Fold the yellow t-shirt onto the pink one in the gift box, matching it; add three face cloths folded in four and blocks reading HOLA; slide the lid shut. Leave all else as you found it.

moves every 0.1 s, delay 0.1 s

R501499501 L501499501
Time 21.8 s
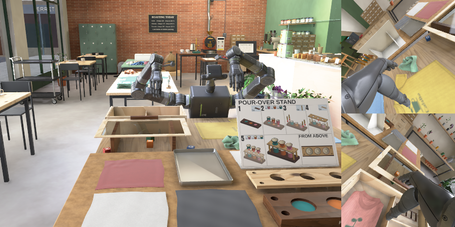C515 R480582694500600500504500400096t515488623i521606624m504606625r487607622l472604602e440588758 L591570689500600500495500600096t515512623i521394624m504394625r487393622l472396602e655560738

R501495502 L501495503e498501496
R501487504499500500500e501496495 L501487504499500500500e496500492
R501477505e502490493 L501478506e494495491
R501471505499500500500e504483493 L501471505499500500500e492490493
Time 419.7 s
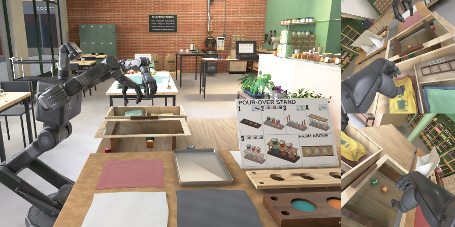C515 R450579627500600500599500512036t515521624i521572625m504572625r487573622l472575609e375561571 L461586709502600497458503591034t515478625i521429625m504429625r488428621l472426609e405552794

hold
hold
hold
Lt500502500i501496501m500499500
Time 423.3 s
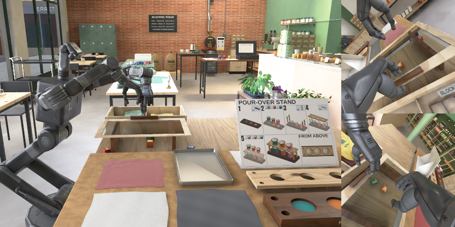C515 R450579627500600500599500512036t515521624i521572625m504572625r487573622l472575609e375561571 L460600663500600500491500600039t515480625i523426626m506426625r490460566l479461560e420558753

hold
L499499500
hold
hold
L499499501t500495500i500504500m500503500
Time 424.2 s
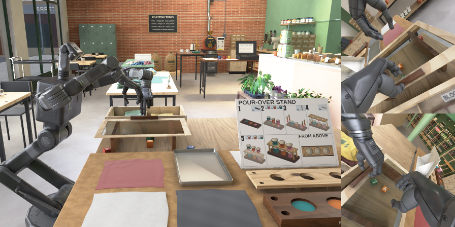C515 R450579627500600500599500512036t515521624i521572625m504572625r487573622l472575609e375561571 L460602662500600500491500600022t515469623i523433625m506431624r490460565l479461559e421560752

L500505502t499509502i501497501m500499502r500500501l500500501
L499505501r500500501
L499505501
L499505501
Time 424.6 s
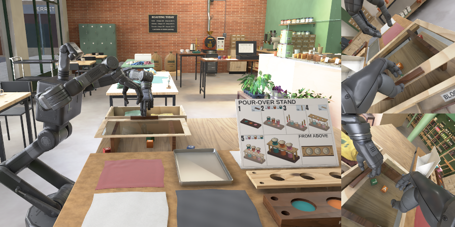C515 R450579627500600500599500512036t515521624i521572625m504572625r487573622l472575609e375561571 L460605662500600500491500600030t514475624i524431625m506431626r490460566l478461560e421561753

L500505501
L500505501
L499505501500501500500
L499504501
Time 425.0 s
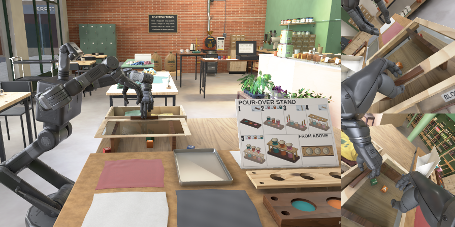C515 R450579627500600500599500512036t515521624i521572625m504572625r487573622l472575609e375561571 L460607662500600500492500600030t514476624i524431625m506431626r490460566l478461560e421562753

L499504501
hold
hold
hold
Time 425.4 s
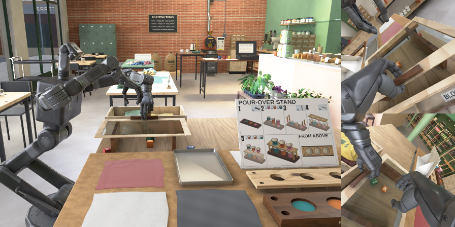C515 R450579627500600500599500512036t515521624i521572625m504572625r487573622l472575609e375561571 L460608662500600500492500600030t514476624i524431625m506431626r490460566l478461560e422563753

Lt501496500i500504500m500505500
Lt501495500i500505500m500506500
Li500505500m500506500
Lt500496500i500505500m500506499
Lt500496500i500505500m500506499
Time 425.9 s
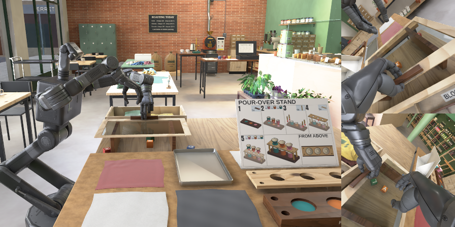C515 R450579627500600500599500512036t515521624i521572625m504572625r487573622l472575609e375561571 L460608662500600500492500600018t515471624i524437625m506439625r490460566l478461560e422563753

Li500505500m500506500
Lt500501500i500505500m499500500
Lt500498499i500501499m500502499
Lt502480494i498508497m499509495r500500498l501500498
Lt504465485i497515493m499517491r500500497
